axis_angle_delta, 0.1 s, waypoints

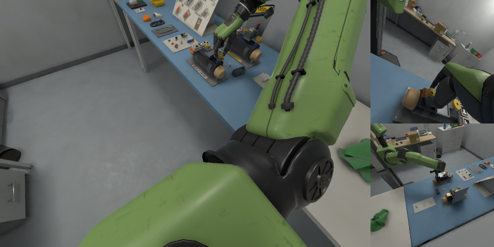R 478 -468 133, 1 2 -100, 17 98 2, 12, tips 15 28 125, 15 65 126, 7 45 65, -10 42 58. Base. Camera 104 -36 477, 40 -26 -88, -54 -84 0

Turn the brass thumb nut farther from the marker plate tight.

position: 0.0 0.0 0.0; rotation: 0.80 0.38 0.46 0.1; gripper: 1.8; thumb: -0.2 -0.5 0.0; index: 0.1 0.5 0.0; middle: 0.0 0.0 0.3; ring: 0.0 -0.1 0.3
base: 0.0 0.0 0.0
